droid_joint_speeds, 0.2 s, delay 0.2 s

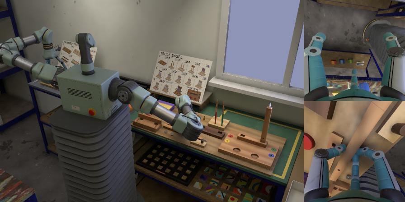R joints -6 67 -8 124 -154 104 11, 327 -423 29, 11 -2 -99, -98 17 -11, 18, tips 0 -31 147, 10 7 144, -3 6 145. L joints 37 113 -18 125 -102 118 -75, 243 460 350, 0 0 -100, 48 -88 0, 142, tips 0 82 147, 71 -41 147, -71 -41 147. Torso joints 377. Base. Camera -1095 -900 1131, 78 38 -50, 42 -91 -3

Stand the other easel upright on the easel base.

[0.01, 0.05, 0.04, 0.04, 0.05, 0.04, 0.01, 0.99, 0.000, 0.000, 0.000, 0.000, 0.000, 0.000, 0.000, 0.000, 0.000, 0.00, 0.00, 0.00, 0.00, 0.00, 0.00, 0.00, 0.00, 0.000, 0.000, 0.000, 0.000, 0.000, 0.000, 0.000, 0.000, 0.000, 0.000, 0.000, 0.000, 0.00]
